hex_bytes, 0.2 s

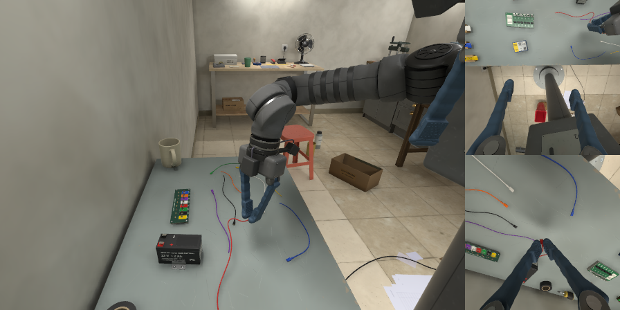R 47 395 458, -12 99 -11, 69 0 -73, 5. L 255 134 244, 0 100 0, 10 0 99, 124. Camera 492, 0 46 89, 100 -1 0

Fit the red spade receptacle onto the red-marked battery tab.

75C7B8731794805544F66800800800800800800000
